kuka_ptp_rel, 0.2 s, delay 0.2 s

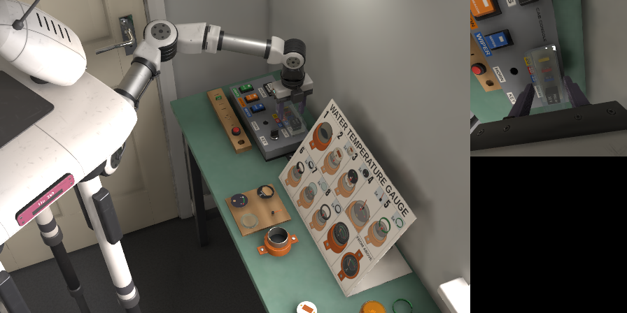R joints -21 104 103 80 73 80 -117, 805 -180 92, -1 0 -100, 87 -49 -1, 56. Torso joints 612. Base. Camera -346 -982 1514, 49 44 -76, 64 -77 -3

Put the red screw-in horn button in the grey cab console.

PTP_REL {A1 -5.27, A2 0.90, A3 -1.37, A4 7.06, A5 0.45, A6 -0.69, A7 5.51}
GRIP(35.9)
